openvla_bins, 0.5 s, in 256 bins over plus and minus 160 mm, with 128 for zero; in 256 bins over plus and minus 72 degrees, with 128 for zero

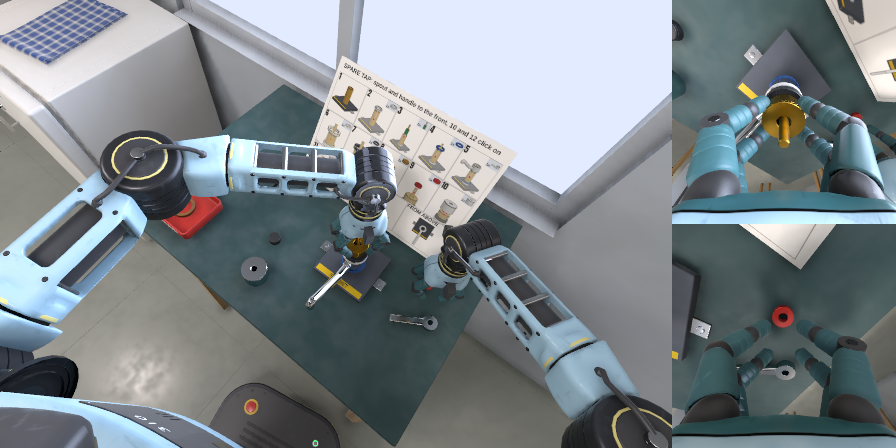R 208 138 762, -5 49 87, 99 13 -2, 25, tips 19 -21 131, 19 21 131, -19 21 131, -19 -20 131. L 44 39 716, -5 50 87, 99 -11 12, 28, tips 19 22 130, 19 -22 131, -19 -22 131, -19 21 130. Base. Camera 757, 5 -49 -87

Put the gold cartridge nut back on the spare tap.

128 128 128 128 128 128 58 128 128 128 128 128 128 128 128 128 128 128 128 128 128 127 123 181 220 29 128 128 128 128 128 128 128 128 128 128 128 128 128 128 128
